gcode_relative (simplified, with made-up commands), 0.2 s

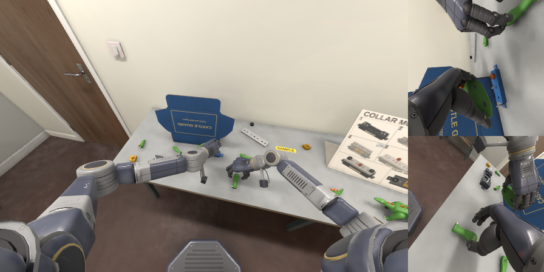R 446 -167 836, 1 0 -100, 31 95 0, 44, tips 15 17 124, 24 76 126, 6 76 125, -10 40 66, -22 39 60. L 575 -19 890, 67 24 -71, -35 94 -1, 96, tips 15 12 123, 21 -101 126, 4 -97 126, -12 -99 122, -28 -97 106. Base. Head 0 49. Camera 112 -1 1528, 66 0 -75, 0 -100 0

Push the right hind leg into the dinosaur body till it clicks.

T1 G91 G1 X1.3 Y-1.7 Z-18.7 A0.0 B0.0 C0.0 S44.1
T2 G91 G1 X0.0 Y0.0 Z0.0 A0.0 B0.0 C0.0 S81.6
